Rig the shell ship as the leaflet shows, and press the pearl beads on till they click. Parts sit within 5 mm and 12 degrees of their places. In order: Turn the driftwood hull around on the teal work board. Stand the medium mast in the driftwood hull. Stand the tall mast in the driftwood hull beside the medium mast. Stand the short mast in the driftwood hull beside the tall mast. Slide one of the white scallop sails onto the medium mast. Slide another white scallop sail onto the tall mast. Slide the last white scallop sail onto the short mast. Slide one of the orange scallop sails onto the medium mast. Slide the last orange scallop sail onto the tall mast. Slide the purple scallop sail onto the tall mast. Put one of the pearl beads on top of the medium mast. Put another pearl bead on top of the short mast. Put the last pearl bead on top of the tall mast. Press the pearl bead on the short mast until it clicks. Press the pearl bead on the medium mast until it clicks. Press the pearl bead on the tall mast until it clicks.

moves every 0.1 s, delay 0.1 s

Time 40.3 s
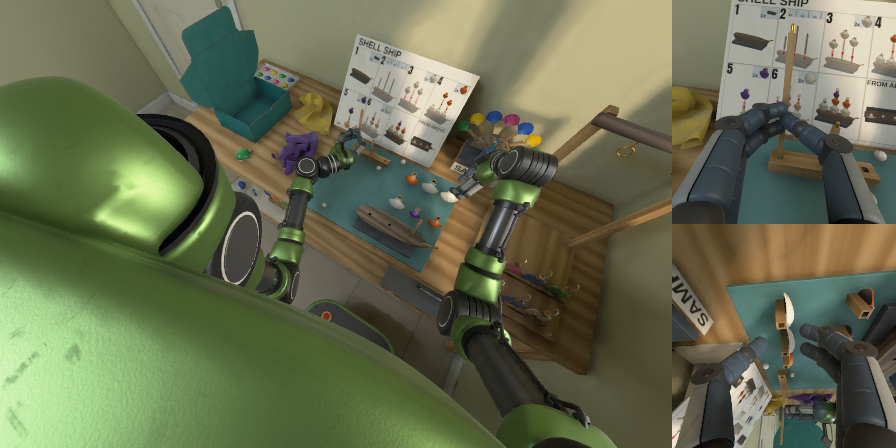C563 R595652363474595519448503415035t500473645i512525646m488525647e574641266 L518654415543505590590500457000t500504644i512494645m488495645e465655287

Lt500514502i500489501m500489501
Lt500513502
hold
Lt500502500
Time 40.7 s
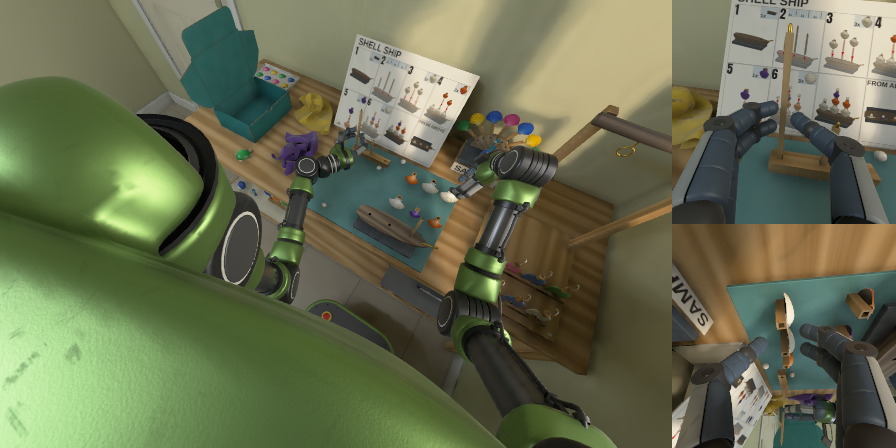C563 R595652363474595519448503415035t500473645i512525646m488525647e574641266 L518654415543505590590500457015t500517645i512485646m488485646e465655287

hold
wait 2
L502499504496499501500t500498500i500501500m500501500
L503499509492499502500t500495498i500504499m500504499
L503498509492499502500t500498500i500502500m500501500
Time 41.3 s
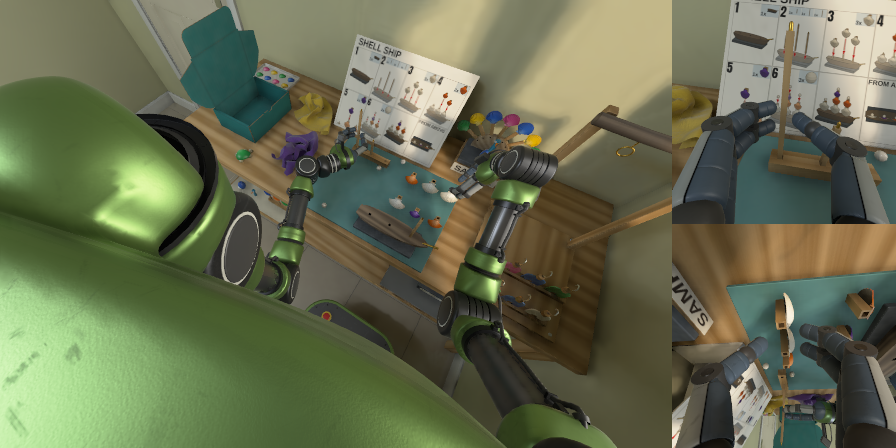C563 R595652363474595520448503415035t500473645i512525646m488525647e574641266 L519654416543507590590500457016t500517645i512484646m488484646e465655288

Lt500501501i500499501m500499501
Li500498501
hold
hold
L500499497500501500500
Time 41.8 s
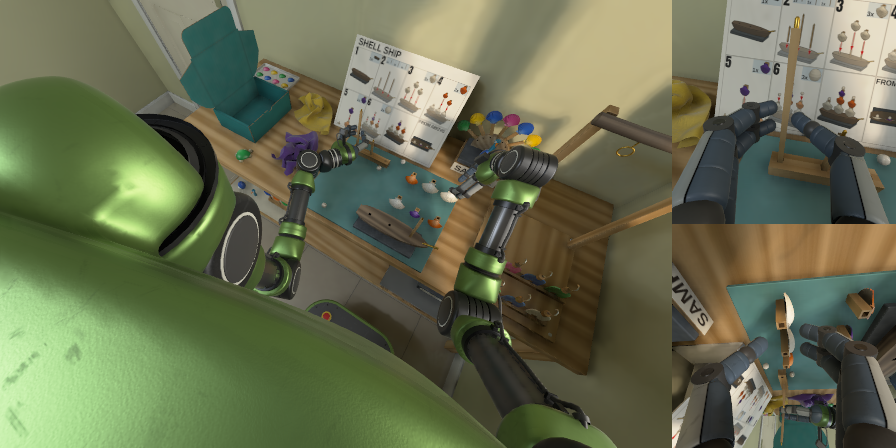C563 R595652363474595520448503415035t500473645i512525646m488525647e574641266 L519654418542513590591498458016t500517646i512484647m488484647e465654291

L500498497t500495500i500505500m500505500
L500498497i500506500m500506500
Lt500494500i500506500m500506500
Lt500494500i500506500m500506500
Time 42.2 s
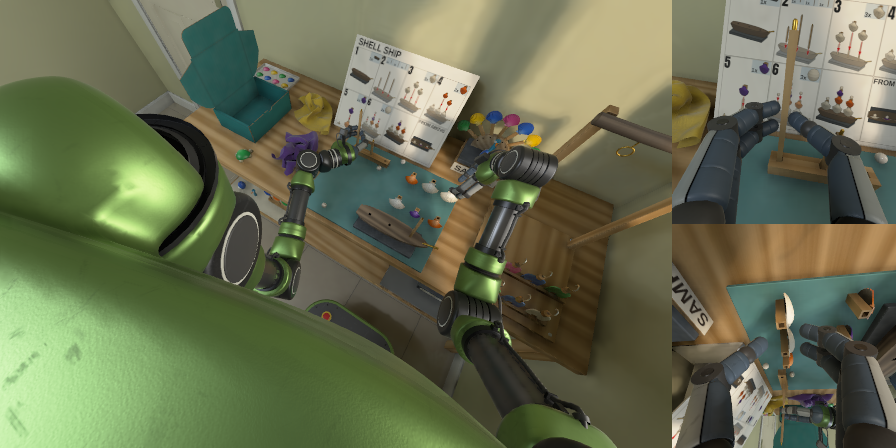C563 R595652363474595519448503415035t500473645i512525646m488525647e574641266 L519654418543513589590498457007t500513646i512488647m488488647e465655290

Lt500494500i500506500m500506500
Lt500496498i500504498m500504498
Lt500489494i500509495m500509495
Lt500482490i500514493m500514493
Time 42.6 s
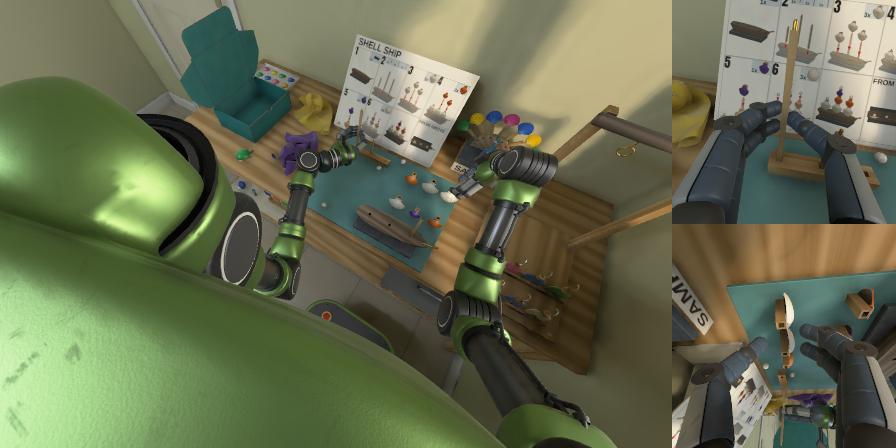C563 R595652363474595520448503415035t500473645i512525646m488525647e574641266 L519654418543513589590498457003t500511646i512491647m488490647e465655290

Lt500481490i500514493m500515493
hold
Lt500483491i500515493
hold
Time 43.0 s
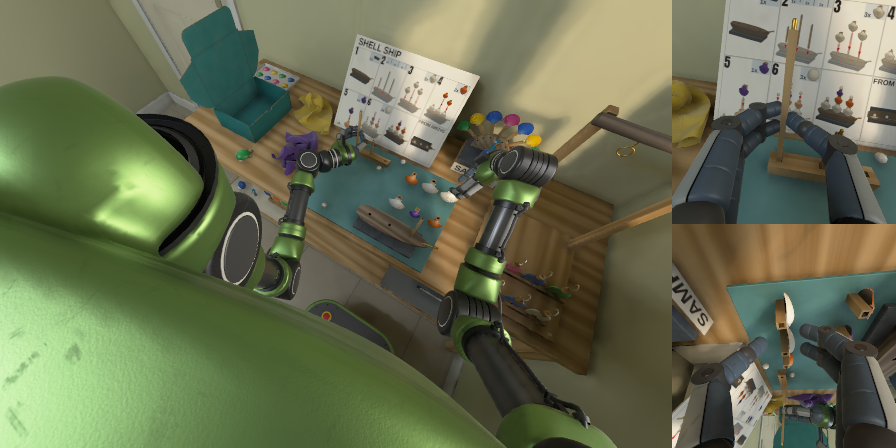C563 R595652363474595519448503415035t500473645i512525646m488525647e574641266 L519654418543513589590498457001t500509645i512491647m488491647e465655290

hold
L500491499
L500482500
L502474498
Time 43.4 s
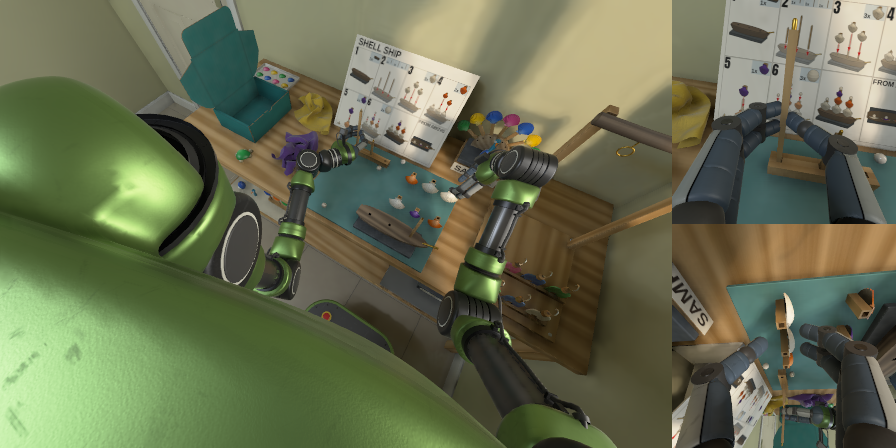C563 R595652363474595519448503415035t500473645i512525646m488525647e574641266 L519653418543513589590498457001t500509645i512491647m488491647e465655290

L503474493501500501500
L507479478501501501500
L511485461501502502500
L515490447501502503500
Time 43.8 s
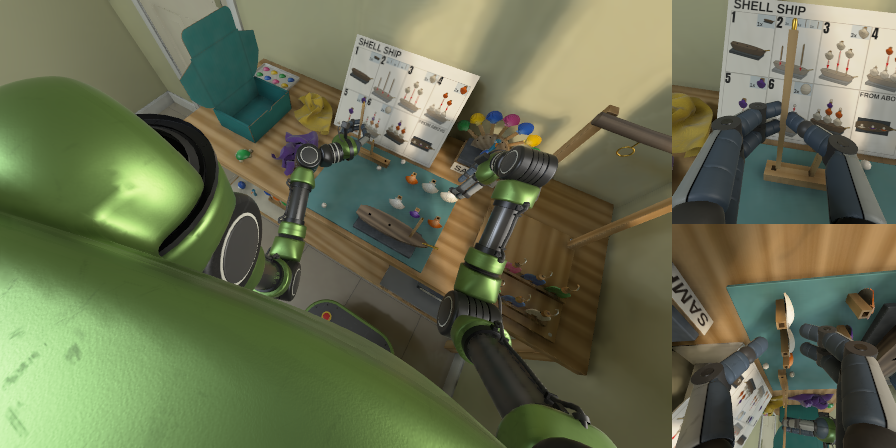C563 R595652363474595519448503415035t500473645i512525646m488525647e574641266 L521645414543513589590499456001t500509645i512491647m488491647e465655290

L517492440501502503500
L518493437501502503500
L518493437501502503500
L517492437501502503500
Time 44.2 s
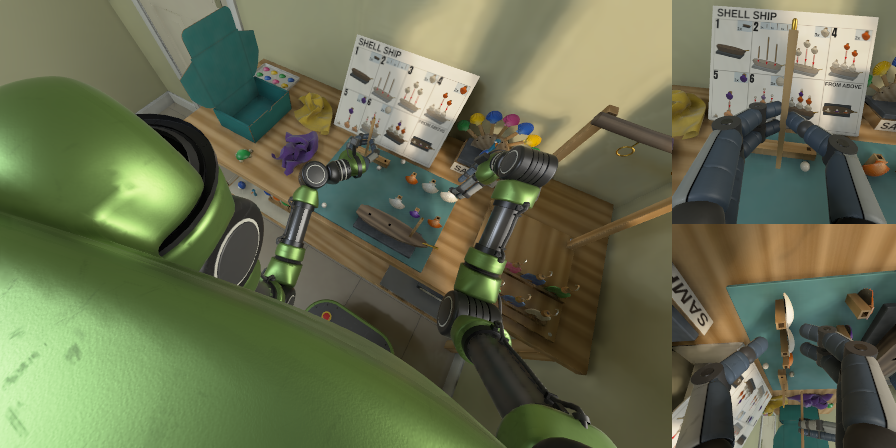C563 R595652363474595519448503415035t500473645i512525646m488525647e574641266 L527642394545514588589503455001t500509645i512491647m488491647e462655275

L517492437501502503500
L517493436500503504500
L518493436500503504500
L518493437501503503500
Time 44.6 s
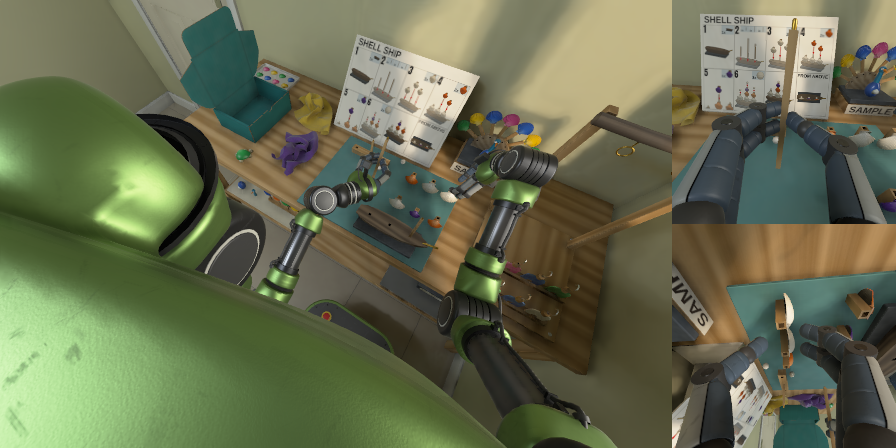C563 R595652363474595519448503415035t500473645i512525646m488525647e574641266 L534640372546516587588507453001t500509645i512491647m488491647e454653260

L517493437501502503500
L517493437501502503500
L517493438501502504500
L516494442501503503500
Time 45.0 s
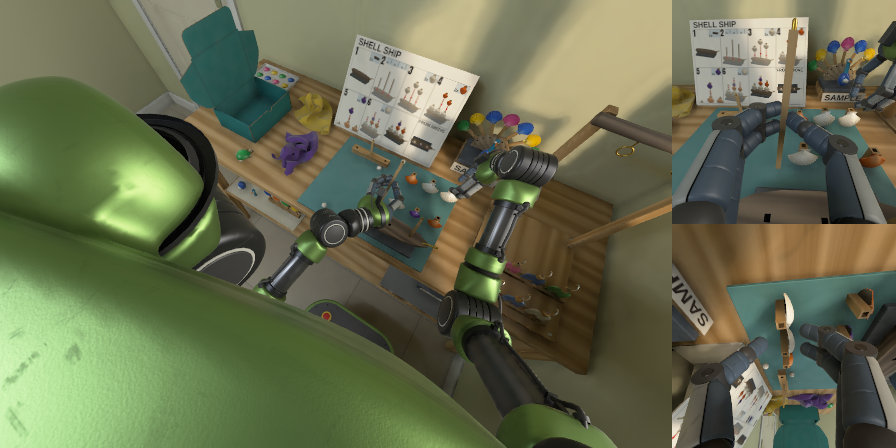C563 R595652364474595520448503415035t500473645i512525646m488525647e574641266 L540638351547518587586511451001t500509645i512491647m488491647e440649254

L514495450
L510501465500502501500
L505507480
L502508491
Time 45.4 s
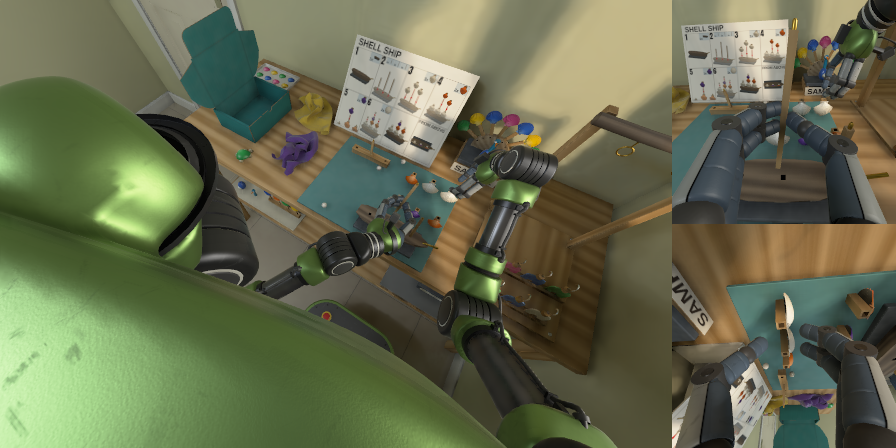C563 R595652364474595520448503415035t500473645i512525646m488525647e574641266 L545637335549518585585514449001t500509645i512491647m488491647e428647261

hold
hold
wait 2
L500502499500499501500
L500504499500498501500
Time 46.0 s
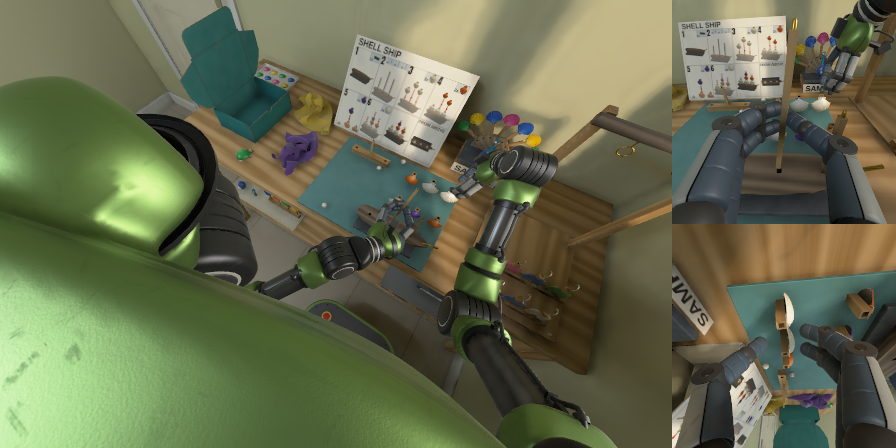C563 R595652364474595520448503415035t500473645i512525646m488525647e574641266 L545639334549519585585514449001t500509645i512491647m488491647e426646262

L500505498
L500505498500498500500
L501505499
L502504500t500484492m500516492
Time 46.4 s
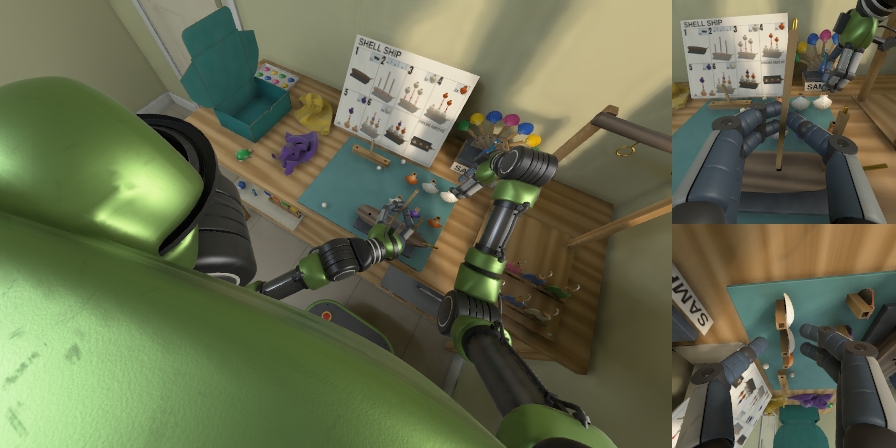C563 R595652364474595520448503415035t500473645i512525646m488525647e574641266 L545641334547519586586514450001t500509645i512491647m488491647e426646263

L501502500500500498500
L498501499501500496500
L495501498501500494500
L494501497502500493500
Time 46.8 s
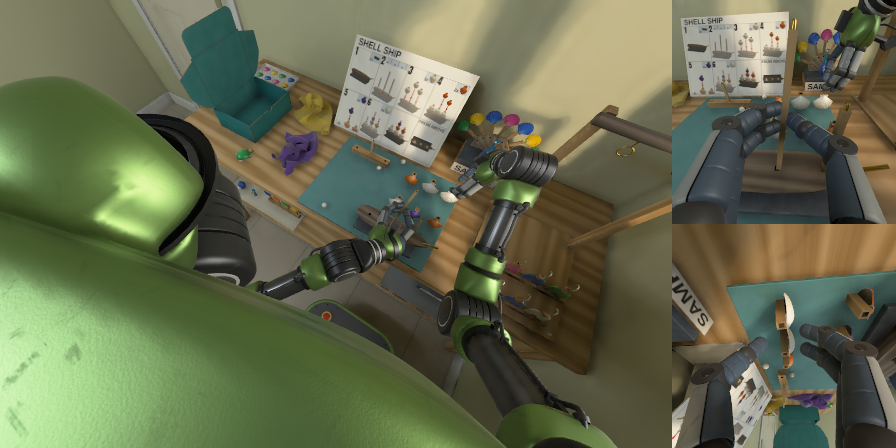C563 R595652364474595519448503415035t500473645i512525646m488525647e574641266 L546642334547518587586513451001t500509645i512491647m488491646e426646263

L494502497502500493500
L494503497502500493500
L494504498501500493500
L493504498501500493500
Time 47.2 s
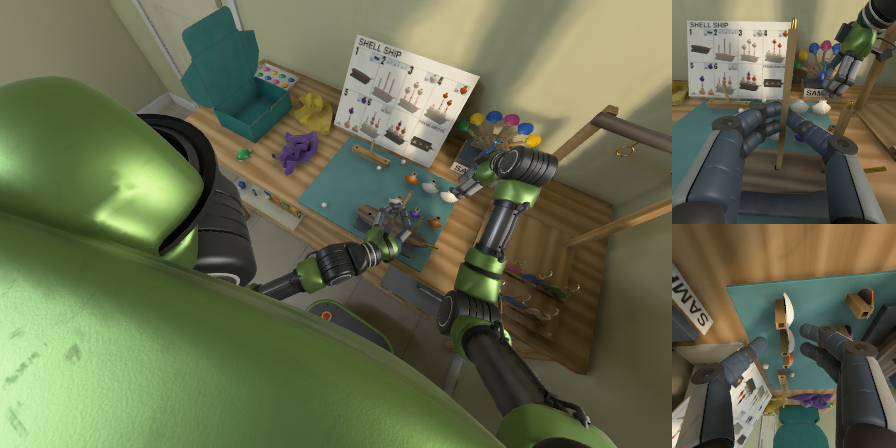C563 R595652364474595520448503415035t500473645i512525646m488525647e574641266 L544642333548512587587507451001t500509645i512491647m488491646e422644262

L494505498501500494500
L495506498501500495500
L502499500500500502500
L503499500499500504500
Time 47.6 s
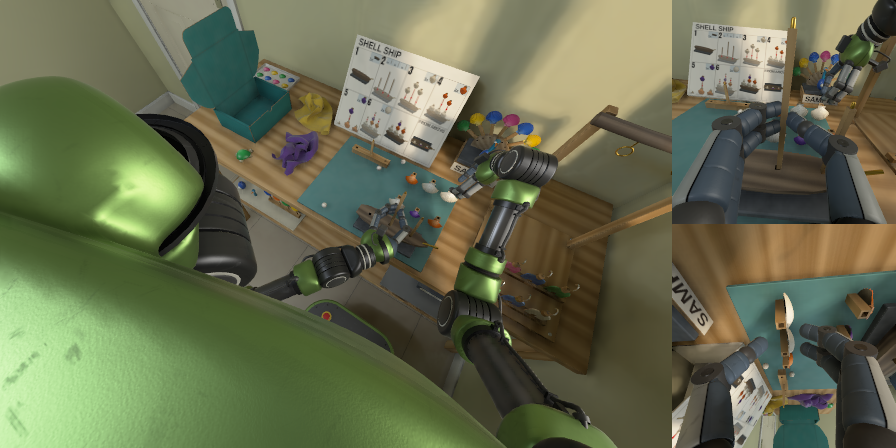C563 R595652364474595520448503415035t500473645i512525646m488525647e574641267 L542642333549506587587501451001t500509645i512491647m488491646e420643260

hold
hold
hold
hold
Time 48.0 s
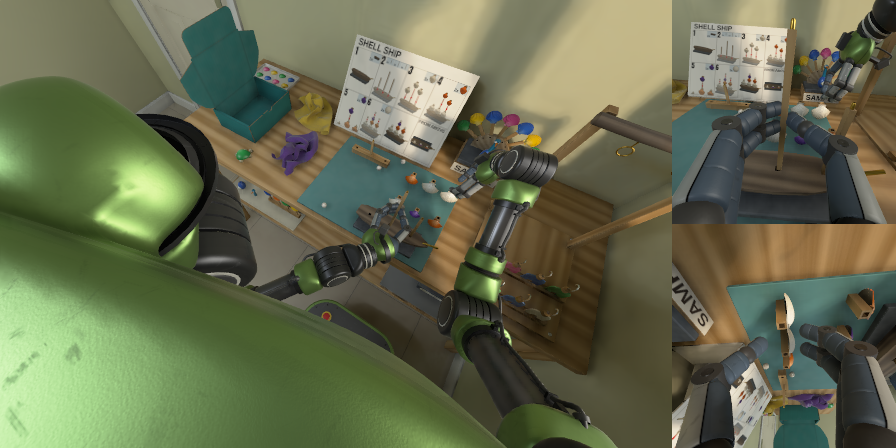C563 R595652364474595519448503415035t500473645i512525646m488525647e574641266 L543642333548509587587503451001t500509645i512491647m488491646e421643260

L503497498499500503500
L505494499498500507500
L508493499497500511500
L508493500497500512500
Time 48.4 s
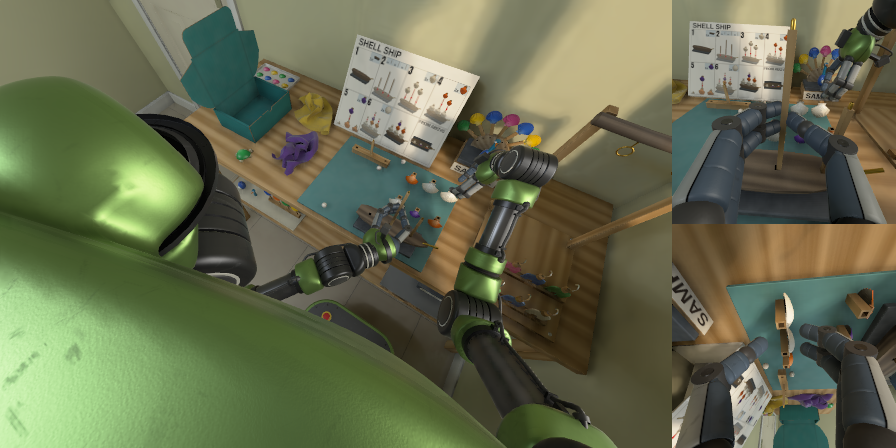C563 R595652364474595520448503415035t500473645i512525646m488525647e574641266 L544641333548511587587505451001t500509645i512491647m488491646e422644262

L506496499498500509500
L503497499499500505500
hold
hold
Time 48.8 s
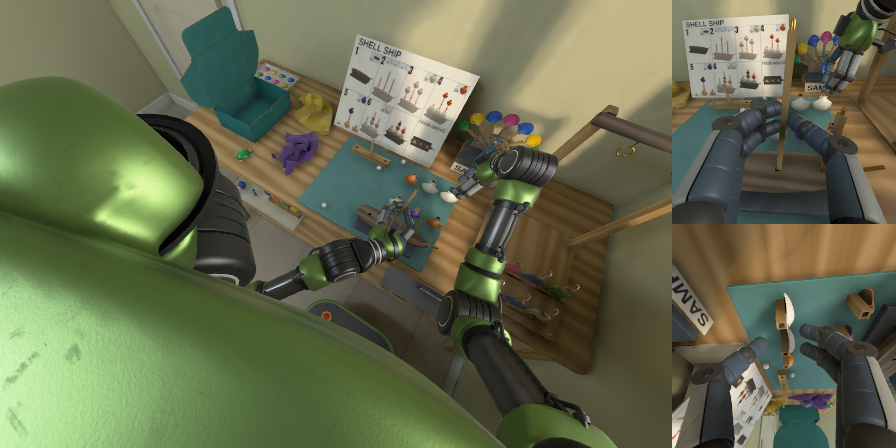C563 R595652364474595520448503415035t500473645i512525646m488525647e574641266 L546640333546519586586514451001t500509645i512491647m488491646e426646264

hold
L500500499
L499502500501501500500
L498504500502502500500
L498505500
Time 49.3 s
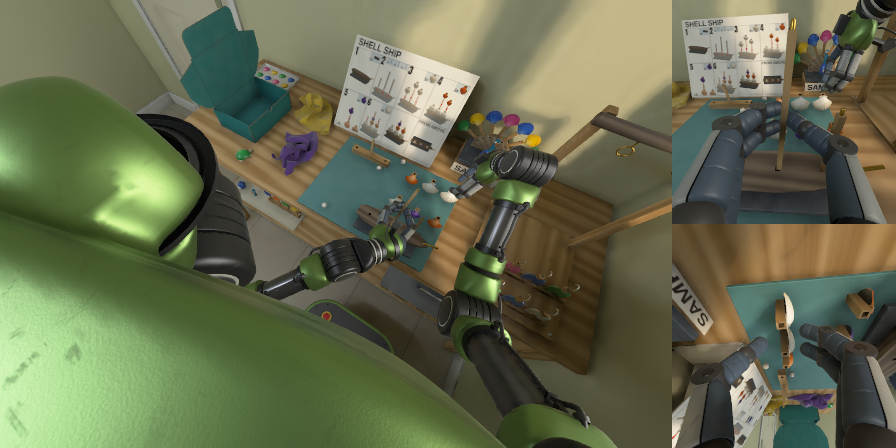C563 R595652364474595520448503415035t500473645i512525646m488525647e574641266 L546640333547519586586514451001t500509645i512491647m488491646e426647264

L499505500502501500500
L501504500501500499500
L501503499501500498500
L499501499501500496500
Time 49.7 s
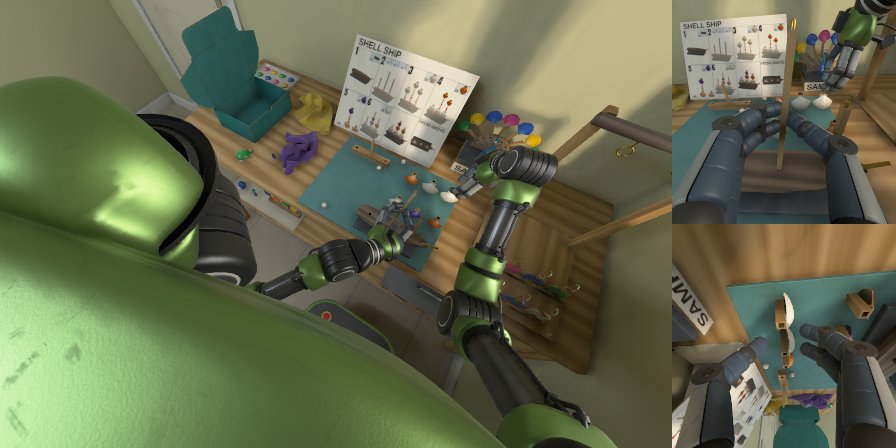C563 R595652364474595520448503415035t500473645i512525646m488525647e574641266 L545642334548517586585515450001t500509645i512491647m488491646e425646262

L496501498501500494500
L494501497502500493500
L493501497502500492500
L493501497502500492500
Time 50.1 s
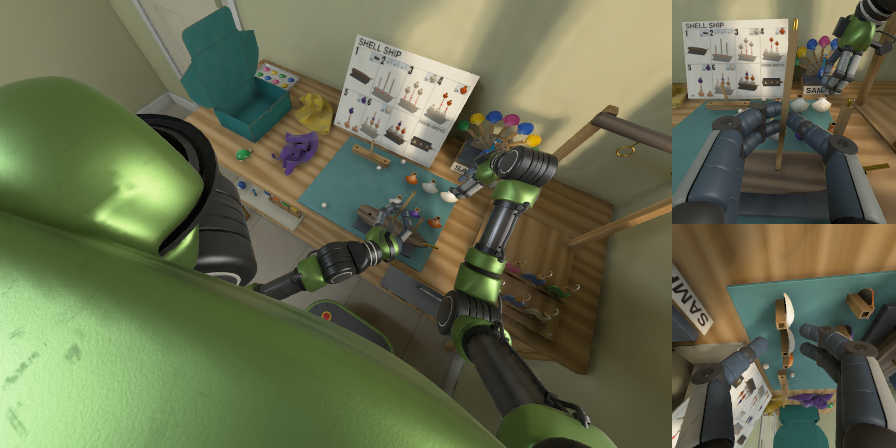C563 R595652364474595520448503415035t500473645i512525646m488525647e574641266 L545642334549513586586511450001t500509645i512491646m488491646e423645261

L493502498502500492500
L494503498502500493500
L494503498501500493500
L496504498
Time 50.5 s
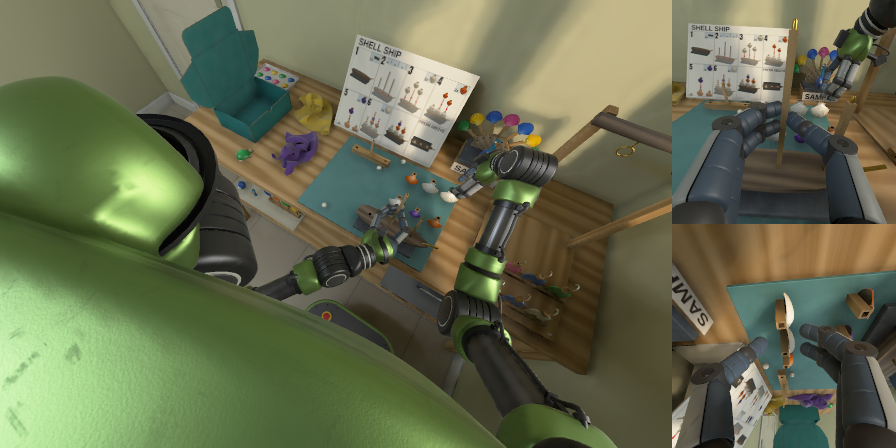C563 R595652364474595520448503415035t500473645i512525646m488525647e574641266 L542643333550507586586504450001t500509645i512491646m488491646e420643259

L497505499i500516492m500515493
L499506499
L500506499
L500506499
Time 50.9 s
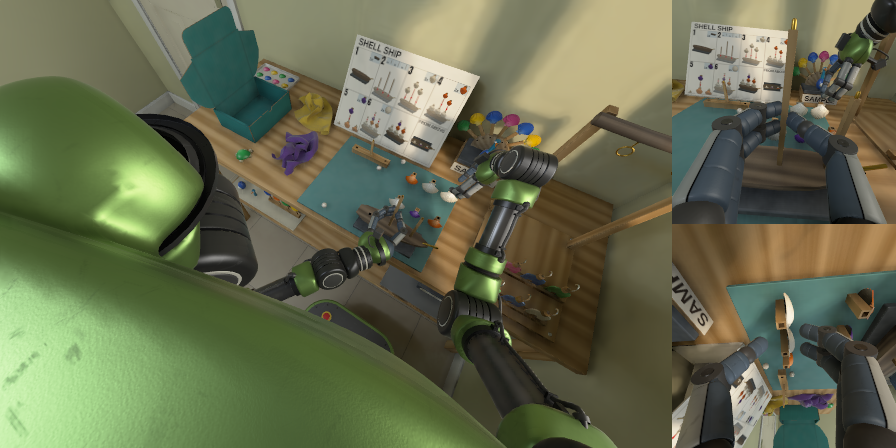C563 R595652364474595520448503415035t500473645i512525646m488525647e574641266 L541645333550505586587501450001t500510645i512491646m488491646e419642259

L500506499t500488495i500512495m500511495
Lt500496498i500504498m500504498
Lt500501500i500499500m500499500
Lt500502500i500498500m500498500
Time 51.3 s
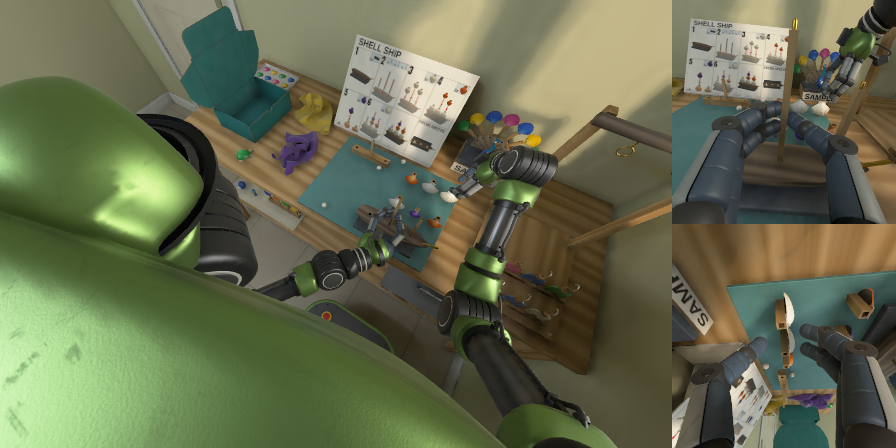C563 R595652364474595520448503415035t500473645i512525646m488525647e574641266 L541647333550504586587501450002t500510645i512491646m488491646e419642259

Lt500503500i500497500m500497500
Lt500503500i500496500m500496500
Lt500507500i500493500m500493500
hold
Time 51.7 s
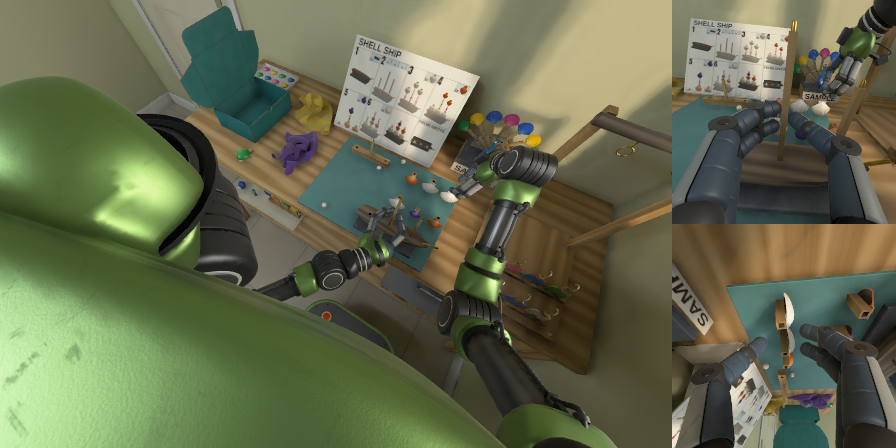C563 R595652364474595520448503415035t500473645i512525646m488525647e574641266 L541647333550505586587501450009t500514645i512488647m488488646e419642259

hold
Li500498500m500498500
hold
hold
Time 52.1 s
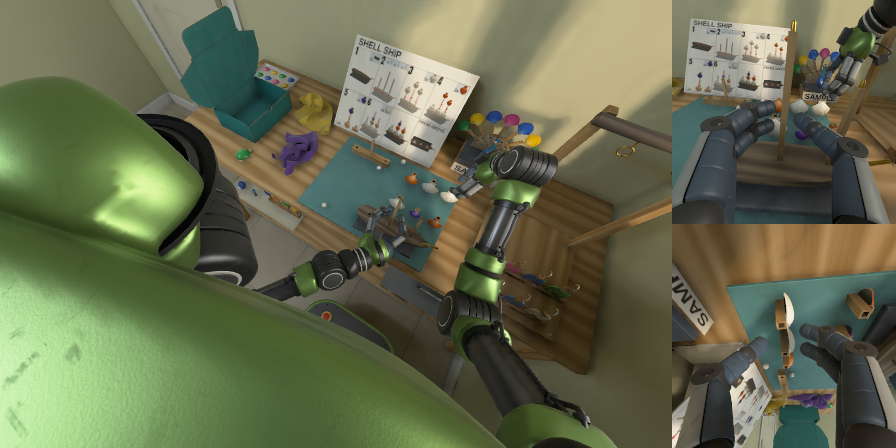C563 R595652364474595520448503415035t500473645i512525646m488525647e574641266 L541647333550505586587501450020t500519645i512482647m488482647e419642259

hold
L497499495
L495499490
L492498486e486493509
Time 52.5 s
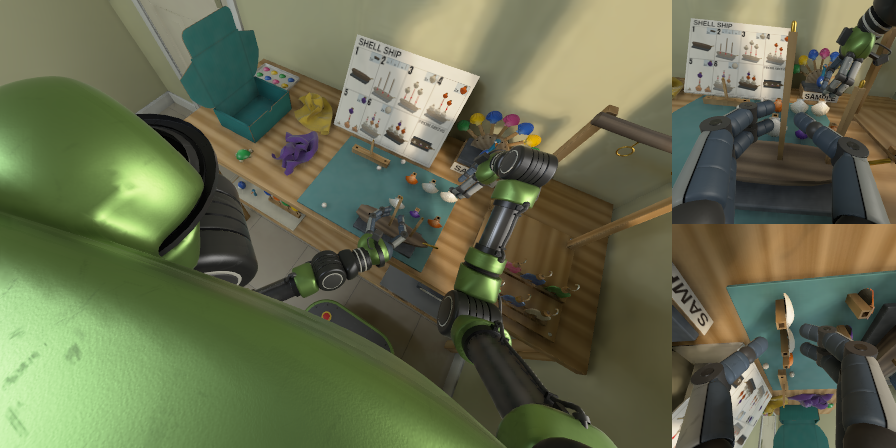C563 R595652364474595519448503415035t500473645i512525646m488525647e574641266 L541647332550505586586501450021t500520645i512482647m488482647e419642259

L490494485e483492511
L485486484e478488512
L482480486500499500500e476486509
L483481493e483488501
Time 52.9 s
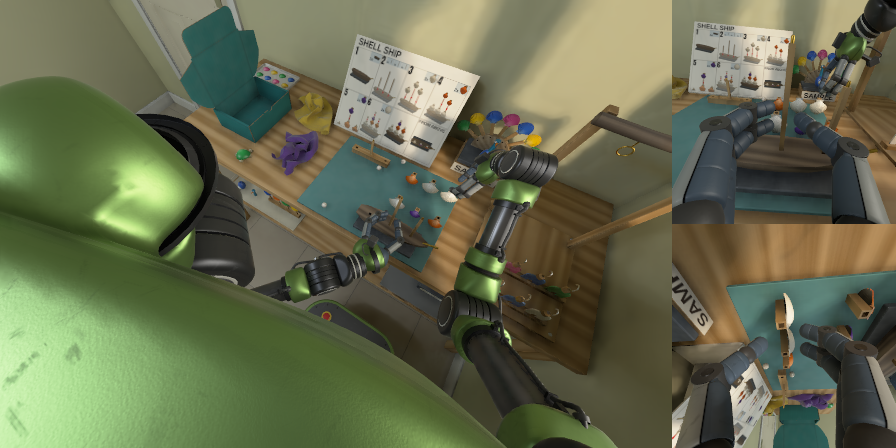C563 R595652364474595519448503415035t500473645i512525646m488525647e574641266 L537644327550505586586501449021t500520645i512482647m488482647e413639261

L488486502e493492491
L492491508500499500500e501497482
L493492509e505498480
L493492509500499500500e506499479
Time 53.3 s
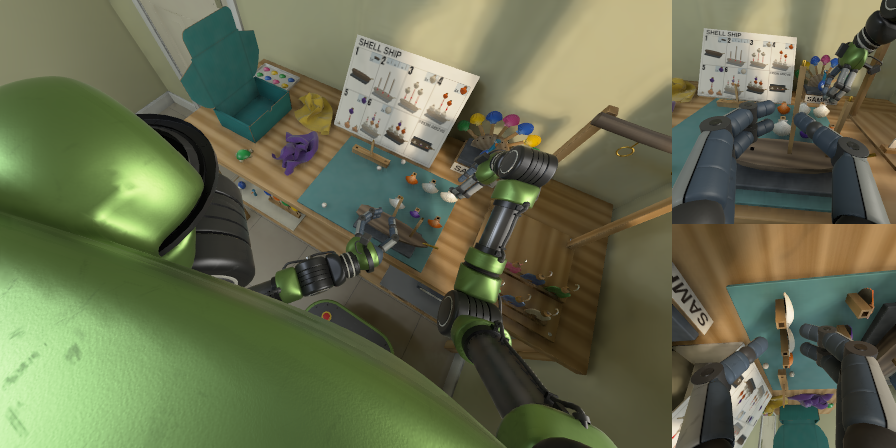C563 R595652364474595520448503415035t500473645i512525646m488525647e574641266 L533640328549505587587501451021t500520645i512482647m488482647e409636259

L494495512e510500476
L496499516
L498503520
L500505522
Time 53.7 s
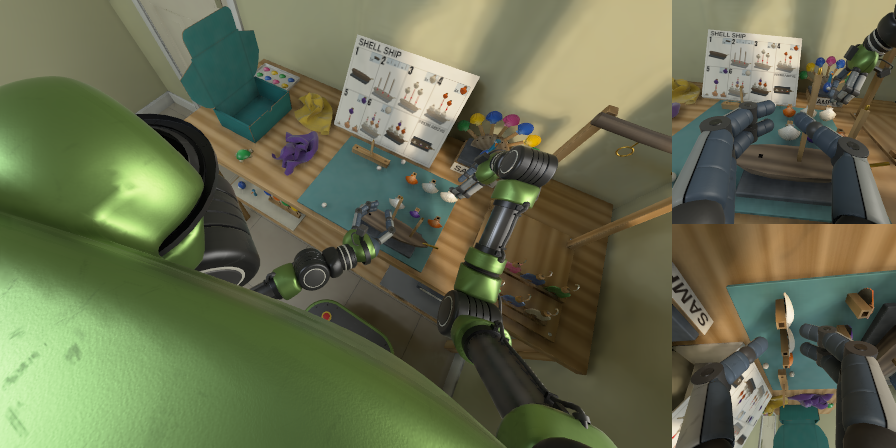C563 R595652364474595520448503415035t500473645i512525646m488525647e574641266 L531639333548505587588501452021t500520645i512482647m488482647e413636251

L500506523
L500506526501499500500
L499511538
L499514551500498500500
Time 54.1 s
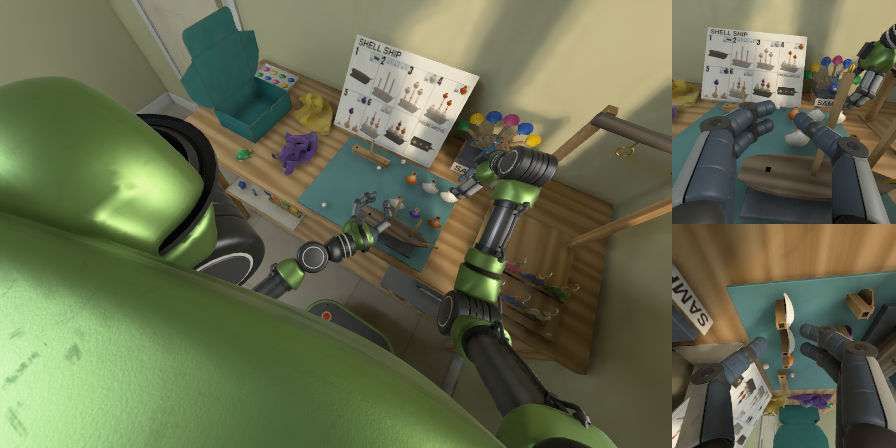C563 R595653364474595519448503415035t500473645i512525646m488525647e574641266 L531641342548505588588501452021t500520645i512482647m488482647e423639243

L498518560
L498519563499498500500
L498519564
L498519564499498500500
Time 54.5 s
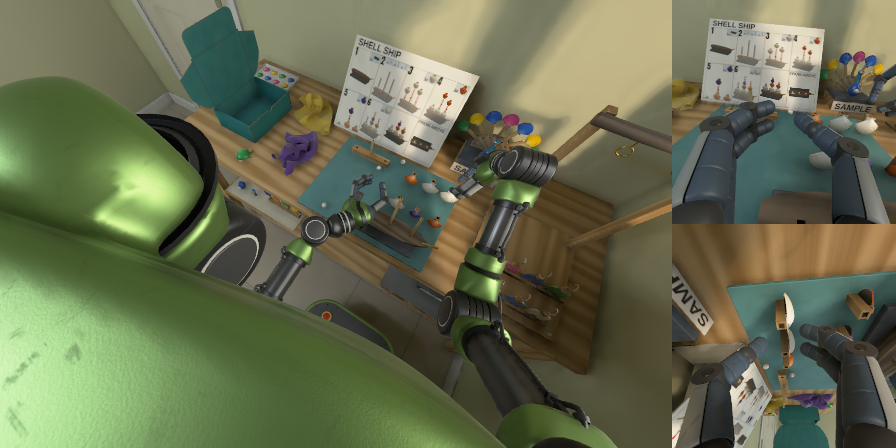C563 R595653364474595520448503415035t500473645i512525646m488525647e574641266 L530648362546505588589501454021t500520645i512482647m488482647e443647245

L498518563
L498519562500498500500
L498518560500498500500
L498517556
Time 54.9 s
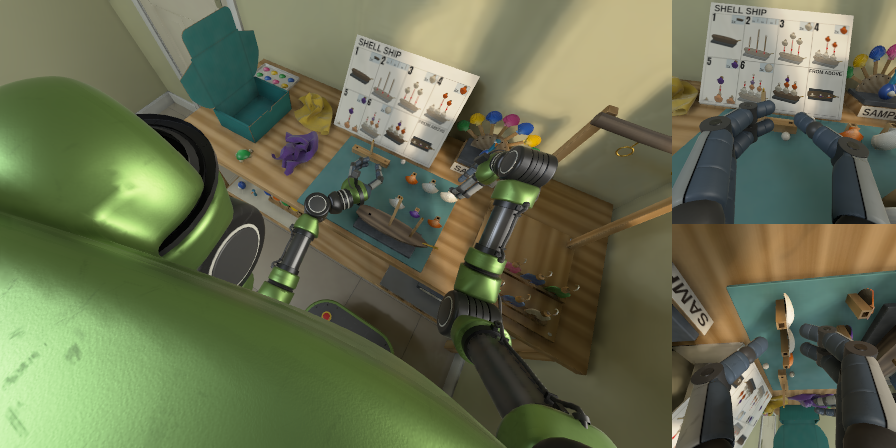C563 R595653363474595520448503415035t500473645i512525646m488525647e574641266 L529654384545505589589500455021t500520645i512482647m488482647e456653260

L498513545499498500500
L499509531
L499504516
hold
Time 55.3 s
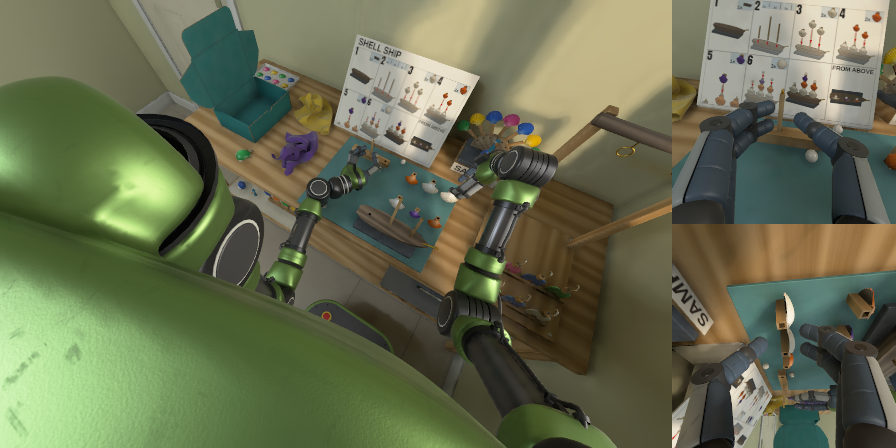C563 R595653363474595519448503415035t500473645i512525646m488525647e574641266 L528659399543505590590500457021t500520645i512482647m488482647e462655273

hold
hold
L503500504
L506500510t500495499i500504499m500504499
L508500515t500497500i500502500m500502500
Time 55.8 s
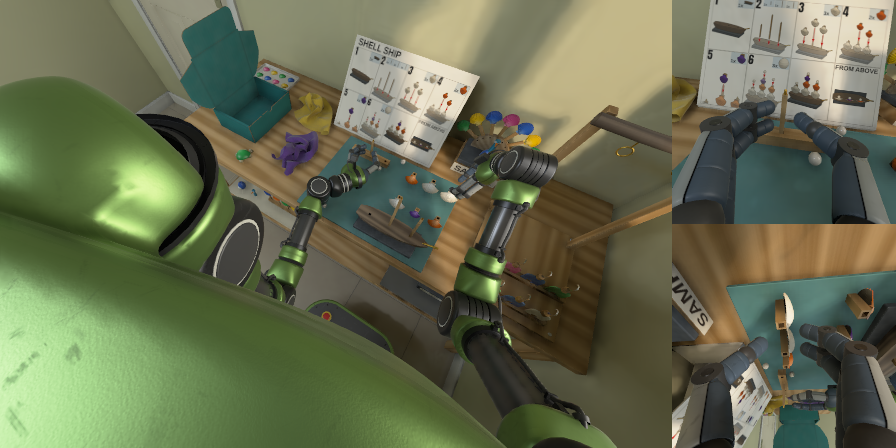C563 R595653363474595520448503415035t500473645i512525646m488525647e574641266 L528659401543506590590500457021t500520645i512482647m488482647e463655276

L507500515t500494498i500505499m500505499
L507500514t500501500i500499500m500499500
L506499511t500501501i500499501m500500501
L504499507i500499501m500499501
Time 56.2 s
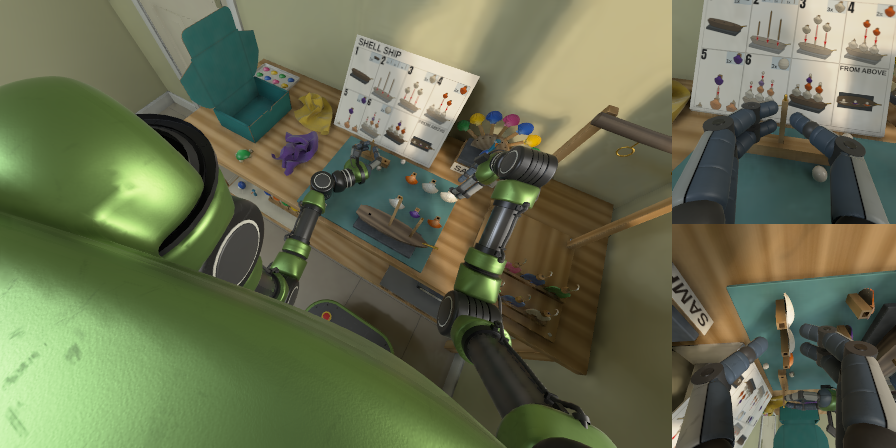C563 R595653363474595519448503415035t500473645i512525646m488525647e574641266 L530660406543506590590500457013t500515644i512485646m488485646e464655281

hold
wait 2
L499498499501500500500
Lt500495500i500505500m500505500
Lt500494500i500506500m500506500
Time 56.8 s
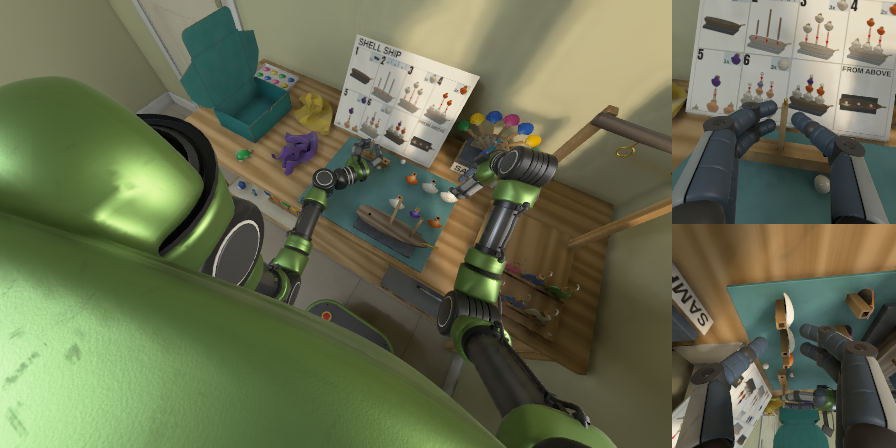C563 R595652363474595520448503415035t500473645i512525646m488525647e574641266 L531660408543505590590500457016t500517646i512484647m488484647e465655283

Lt500494500i500506500m500506500
Lt500494500i500506500m500506500
Lt500499500i500506500m500506500
Lt500495498i500504498m500504498
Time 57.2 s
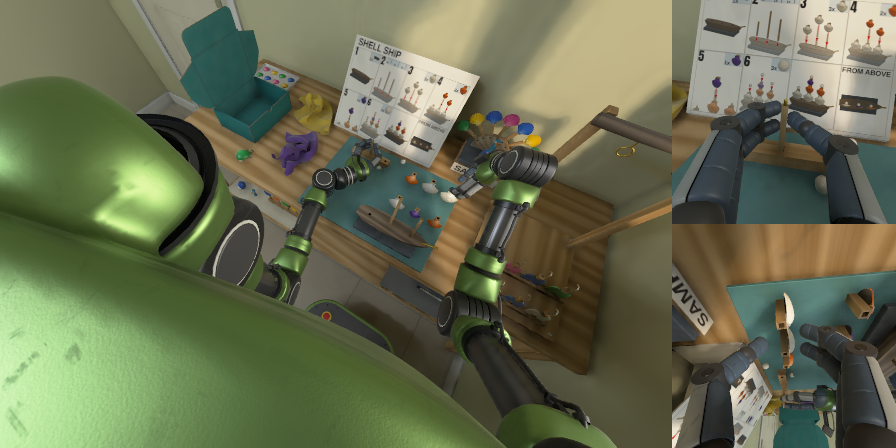C563 R595653363474595519448503415035t500473645i512525646m488525647e574641266 L531659408543505590590500457004t500511646i512490647m488490647e465655283

Lt500488493i500509495m500508495
Lt500480490i500513493m500513493
Lt500480490i500514493m500514493
Lt500482491
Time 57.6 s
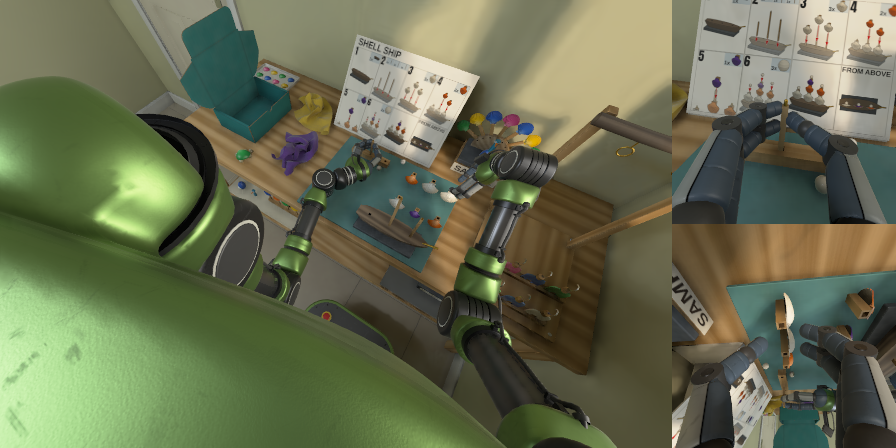C563 R595653363474595519448503415035t500473645i512525646m488525647e574641266 L531659408543505590590500457002t500510645i512491647m488491647e465655283

Li500515493m500515493
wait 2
L500490499
L500481499
L499474496
L499474490500500501500
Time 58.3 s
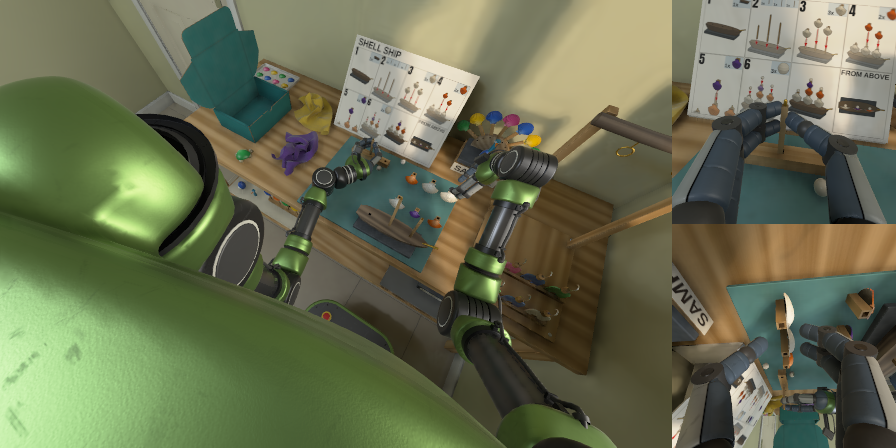C563 R595653363474595519448503415035t500473645i512525646m488525647e574641266 L531657408543505590590500457001t500509645i512491647m488491646e465655283

L498479474499501502500
L498485458499501504500
L497489444499501505500
L497490438499501505500
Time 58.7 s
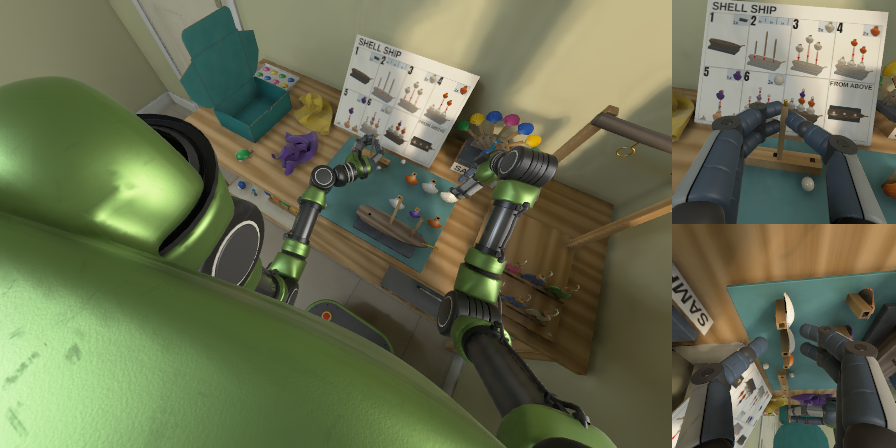C563 R595653363474595519448503415035t500473645i512525646m488525647e574641266 L531650401544507590590502456001t500509645i512491647m488491646e463655277

L497490435499502505500
L497490435499502505500
L497490435499501505500
L497490435499501505500
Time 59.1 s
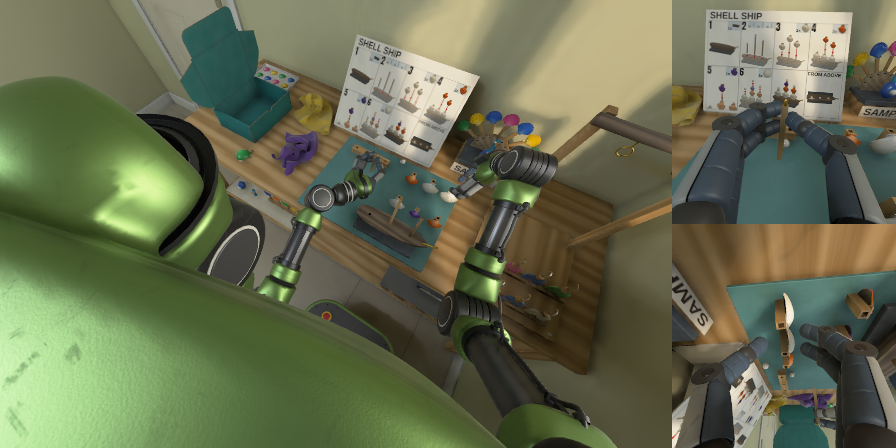C563 R595652363474595519448503415035t500473645i512525646m488525647e574641266 L530647380544511589589507455001t500509645i512491647m488491646e455653260

L497490435499501505500
L497490436499502505500
L497492440499502505500
L497494448499502504500
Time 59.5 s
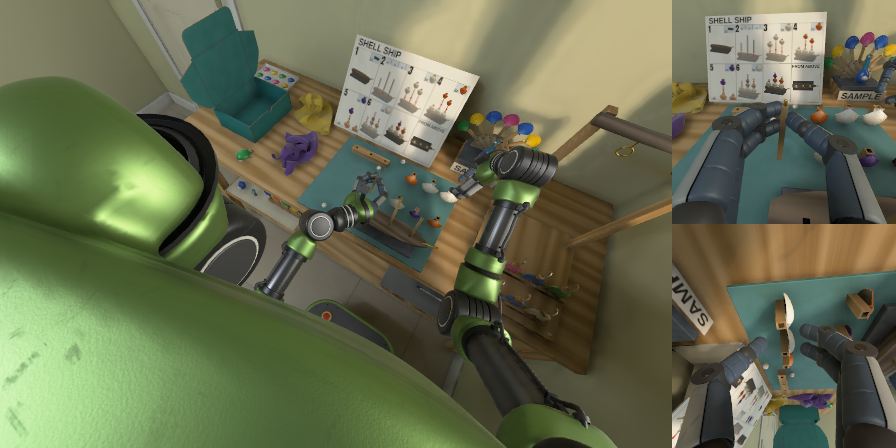C563 R595652364474595520448503415035t500473645i512525646m488525647e574641266 L530643357544516588588512454001t500509645i512491647m488491646e441647246

L498501464500501503500
L498506480
L499507492
hold
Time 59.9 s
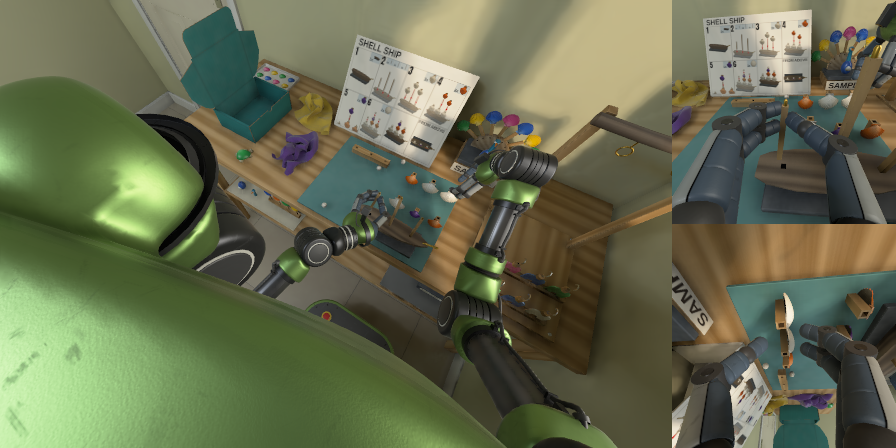C563 R595652364474595520448503415035t500473645i512525646m488525647e574641267 L530643343545518588587515453001t500509645i512491647m488491646e427641244

hold
L500500499
hold
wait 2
L500501499500499500500
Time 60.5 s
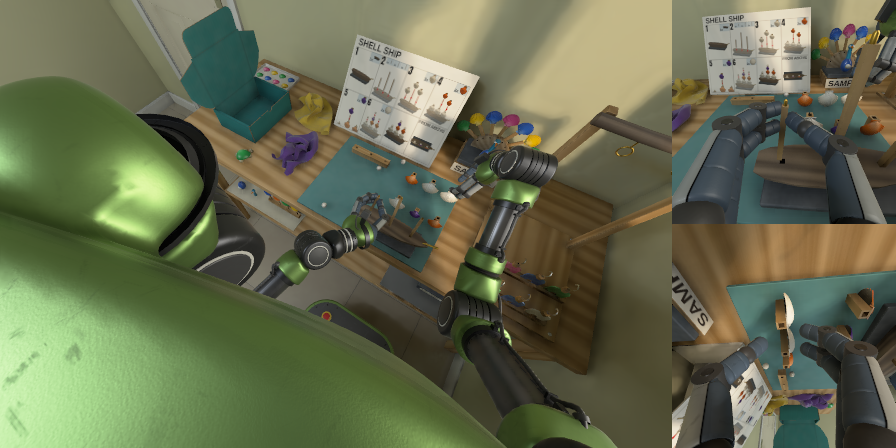C563 R595653364474595520448503415035t500473645i512525646m488525647e574641266 L529644343545518588587515452001t500509645i512491647m488491646e426641243

L501503499500498500500
L501504499500497499500
L501505499
L501505499
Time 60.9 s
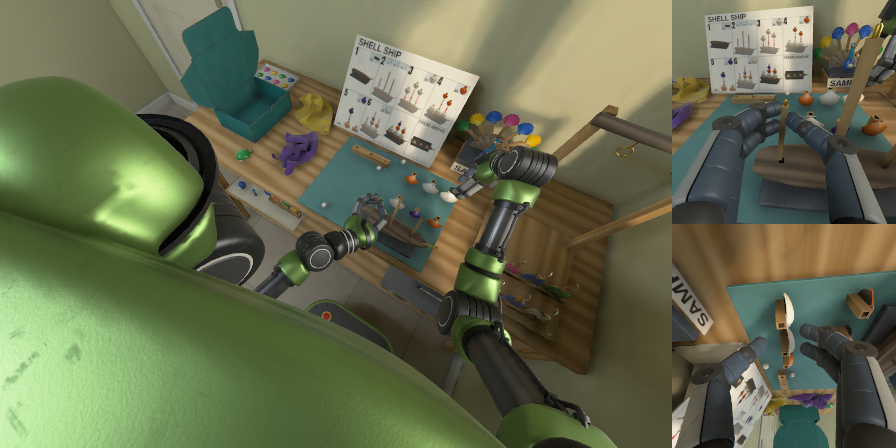C563 R595653364474595520448503415035t500473645i512525646m488525647e574641266 L530646343543518589588515454001t500509645i512491647m488491646e425641245

L503504499
L503502499501500499500
L500502499501500496500
L497502498502500493500
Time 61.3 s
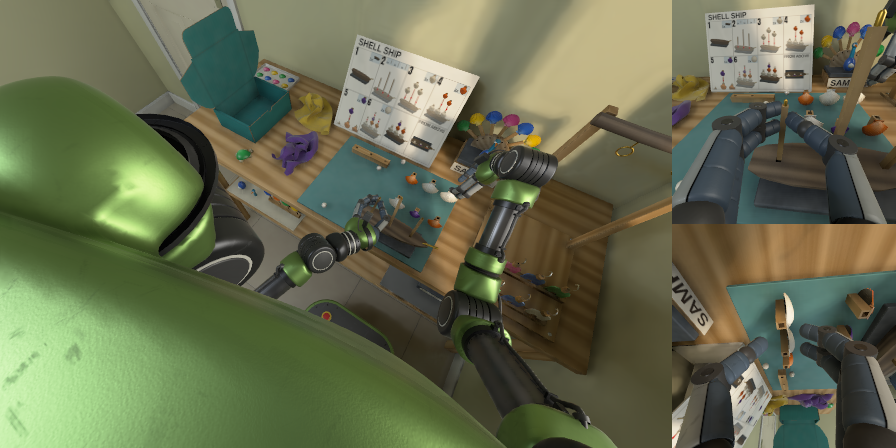C563 R595653364474595520448503415035t500473645i512525646m488525647e574641266 L531647343543517589588514455001t500509645i512491647m488491646e425641246

L494502497502500491500
L494502497502500491500
L493503498502500491500
L494503498502500492500
